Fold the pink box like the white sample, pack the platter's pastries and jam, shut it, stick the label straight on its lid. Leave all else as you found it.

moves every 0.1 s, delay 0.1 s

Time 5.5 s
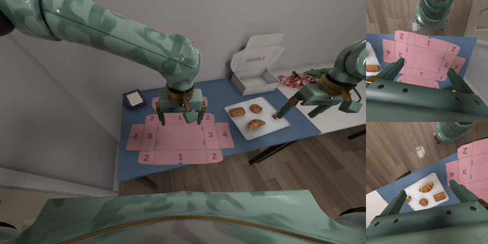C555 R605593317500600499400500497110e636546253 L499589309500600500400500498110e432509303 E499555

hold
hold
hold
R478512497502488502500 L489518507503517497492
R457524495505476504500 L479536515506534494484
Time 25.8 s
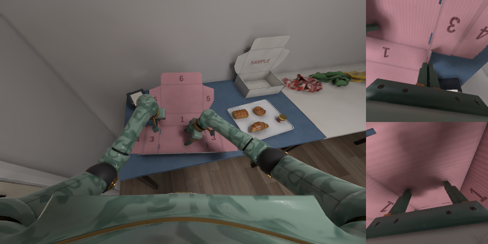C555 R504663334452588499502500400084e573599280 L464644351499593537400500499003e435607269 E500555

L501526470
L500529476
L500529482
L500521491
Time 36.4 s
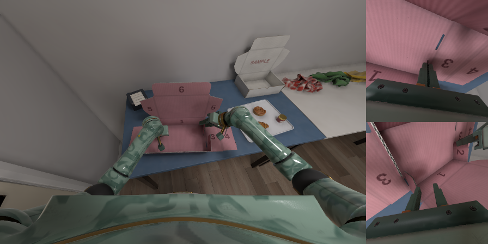C555 R528641341451580535414449496044e595601263 L467659336495593535401500488002e434612254 E500555

R525495471503501453500
R516494483503501470500
R506497495
hold
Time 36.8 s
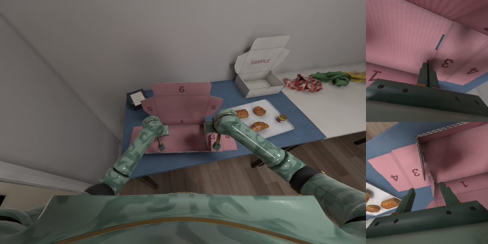C555 R536639331497592539400499495062e593601266 L467659336495593535401500488002e435613254 E500555

hold
R499519498
R498537496500501499500
R499543497
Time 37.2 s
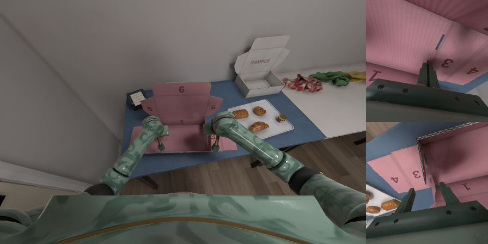C555 R536644331498592539400500496062e593601265 L467659336495593535401500488002e434612254 E500555

R500540499500501500500
R500528504
R499515509500500500496 L500504499
R499508512 L500500500494501499500
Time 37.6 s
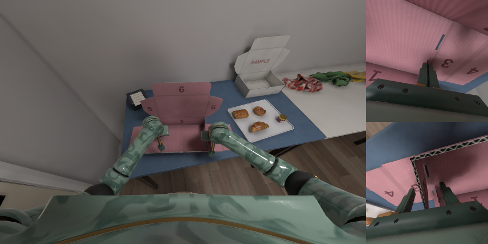C555 R536658332499592539400500497061e590604262 L467659336495594535401500488002e434613254 E500555

R500507513500500500478 L500495501490501499500
R500507513 L501496501492500499500
R500508511500499500480
R500507508
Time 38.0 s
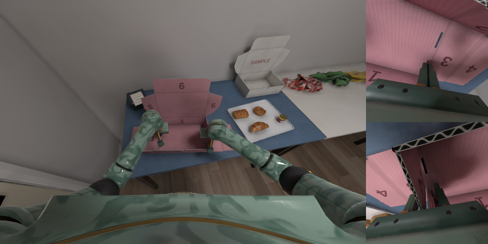C555 R535661337499592538400500497022e587603265 L467657336496596526401499488002e438612257 E500555

R500506505
R500507502
R500508500
R500507499
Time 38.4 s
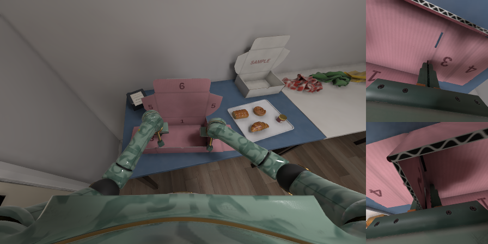C555 R535663340499592538400500496016e586603268 L467657336496596526401499488002e438612257 E500555

hold
R500507499500500500484
hold
hold
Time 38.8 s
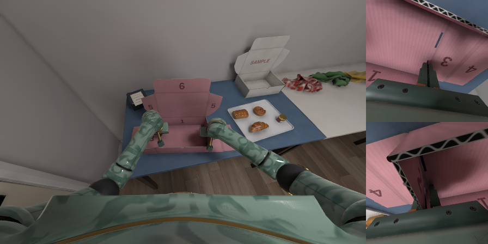C555 R535663340498592538400500496003e586603268 L467657336496596526401499488002e438612257 E500555

hold
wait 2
L500500500499500500540
L500500500499500500540
L500500501500500500531
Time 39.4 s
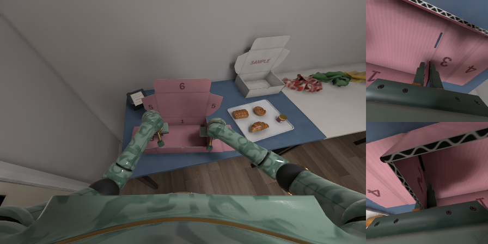C555 R535663340498592538400500496002e586603268 L467657336496596526401499489028e438612257 E500555

hold
hold
hold
L513497507502503500500
L534492518507507500500
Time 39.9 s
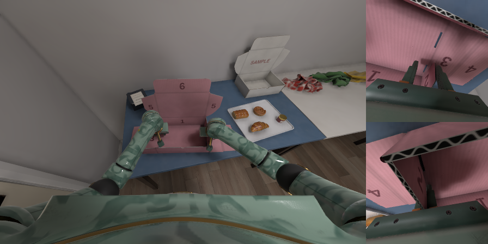C555 R535663340498592538400500496002e586603268 L467657336496596526401499489044e438612257 E500555

L542491526509508500500
L535495528509505500500
L523498528508501500500
L513500525509500500500
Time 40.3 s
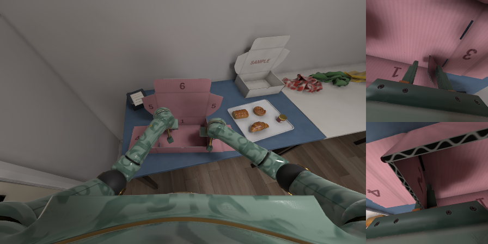C555 R535663340498592538400500496002e586603268 L481655346498593537400499497044e443609265 E500555

L507500519508500499500
L503500511
L500493501499500500500
L499484491496500500500
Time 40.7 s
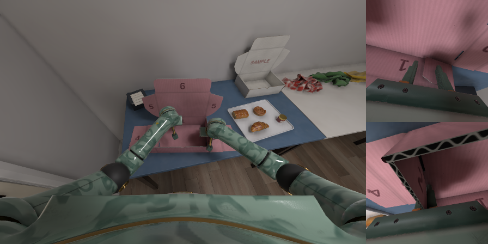C555 R535663340499592539400500496002e586603268 L485655354499589546400500497044e445606269 E500555

L496474482493500500500e502503493
L491465475491501500500
L482469468493501500472
L471485460496500500500
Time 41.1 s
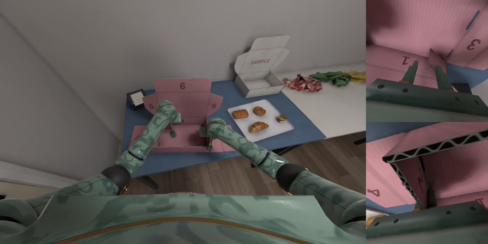C555 R535663340499592539400500496002e586603268 L483644347499593538400500497044e446608266 E500555

L463498456498499501460
L460502454499499501484
L460502453e470510453
L460502453
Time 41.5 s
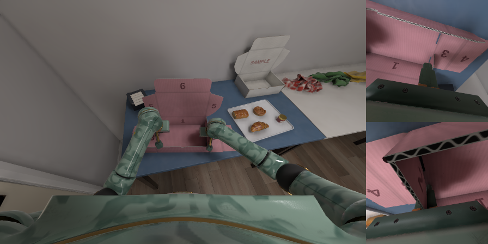C555 R535663340499592539400500496002e586603268 L469640329500594535400501497000e441614249 E500555

L460502454
L461502454
L470509464
L485523482
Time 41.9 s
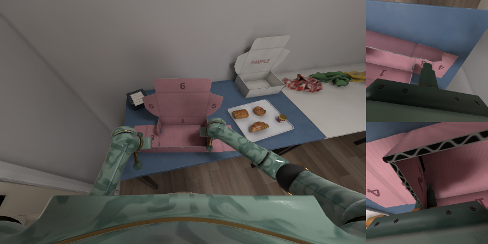C555 R535663340499592539400500496002e586603268 L453640309500594535400501497000e426614228 E500555

L496529498
L501524506
L501514516
L499506528
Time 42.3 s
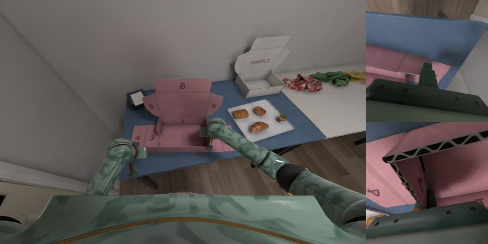C555 R535663340499592539400500496002e586603268 L449650305499594534400500497000e419612222 E500555

L502502536499500500500e507503536
L511502538496500500500
L523505535492500500500
R501507499500500500500 L535507529487500499500
